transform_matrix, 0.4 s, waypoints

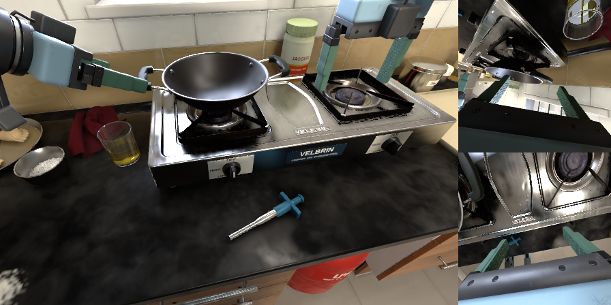R 522 -300 1054, -1 -1 -100, 0 -100 1, 110. L 594 88 1065, 53 -62 -58, 76 65 1, 96. Base. Head -12 45. Camera 219 -17 1231, 69 -15 -71, -21 -98 0
right matrix: 1.000 -0.005 -0.007 0.522 -0.005 -1.000 -0.012 -0.300 -0.007 0.012 -1.000 1.054; gripper: 0.110
left matrix: -0.374 0.761 0.531 0.594 0.447 0.649 -0.615 0.088 -0.813 0.007 -0.583 1.065; gripper: 0.096
base: 0.000 0.000 0.000
head: -0.211 0.787

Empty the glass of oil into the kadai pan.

right matrix: 1.000 -0.005 -0.008 0.522 -0.005 -1.000 -0.012 -0.300 -0.007 0.012 -1.000 1.054
left matrix: -0.375 0.760 0.531 0.594 0.446 0.650 -0.616 0.088 -0.813 0.006 -0.583 1.065
base: 0.000 0.016 -0.001
head: -0.209 0.786
